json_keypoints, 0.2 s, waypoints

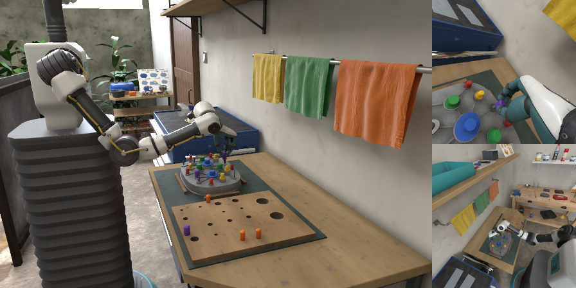R 571 -130 98, 6 4 -100, 85 52 7, 10, tips 16 34 124, 24 58 125, 7 60 125, -10 43 56, -22 42 51. Base. Camera 234 -1315 535, 24 92 -31, 97 -25 -2
{"arm": {"points": [564.2, -134.5, 218.2, 558.5, -137.9, 97.5, 583.8, -122.4, 99.5], "thumb": [16.5, 34.4, 124.2], "index": [24.2, 58.3, 125.3], "middle": [6.7, 59.8, 124.9], "ring": [-9.8, 42.9, 55.7], "little": [-21.7, 41.5, 51.2]}, "base": [0.0, 0.0, 0.000]}

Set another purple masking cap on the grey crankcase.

{"arm": {"points": [564.3, -133.7, 211.9, 562.7, -134.5, 91.5, 579.7, -124.1, 92.9], "thumb": [17.3, 44.7, 121.1], "index": [22.9, 52.5, 123.4], "middle": [6.3, 53.5, 122.2], "ring": [-10.0, 42.3, 56.1], "little": [-21.0, 40.7, 51.8]}}
